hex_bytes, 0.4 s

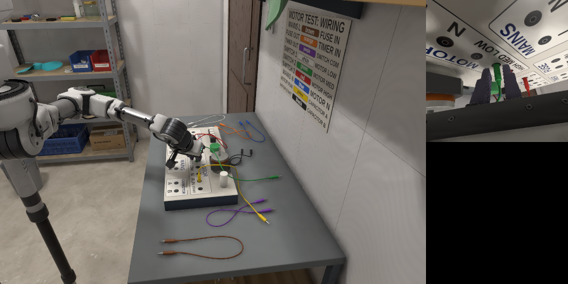R -73 568 874, 23 80 55, -92 0 38, 20. Base. Camera 636, -1 50 87, 100 1 0

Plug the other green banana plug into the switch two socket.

7FE7FD64A800800800D12800800800
